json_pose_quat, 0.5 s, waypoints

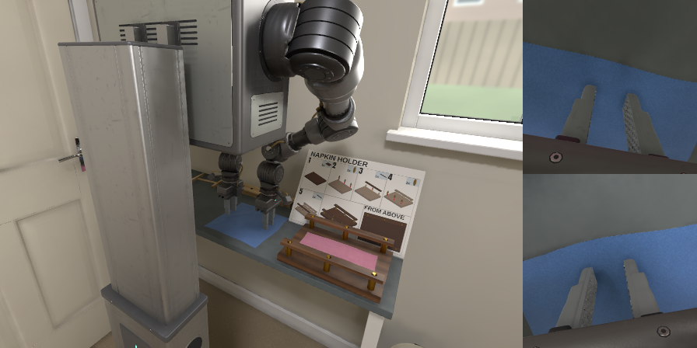R 377 -10 27, 0 0 -100, -100 4 0, 30. L 383 168 28, 0 0 -100, 100 -4 0, 30. Base. Camera -393 -424 576, 80 47 -37, 52 -86 3
{"right": {"position": [0.377, -0.010, 0.027], "rotation": [0.000, 0.694, -0.720, 0.001], "gripper": 0.030}, "left": {"position": [0.383, 0.168, 0.028], "rotation": [0.001, -0.722, -0.692, 0.001], "gripper": 0.030}, "base": [0.000, 0.000, 0.000]}

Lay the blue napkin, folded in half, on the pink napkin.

{"right": {"position": [0.377, -0.011, 0.013], "rotation": [-0.001, 0.691, -0.723, 0.000]}, "left": {"position": [0.384, 0.168, 0.013], "rotation": [0.000, -0.722, -0.692, 0.001]}}
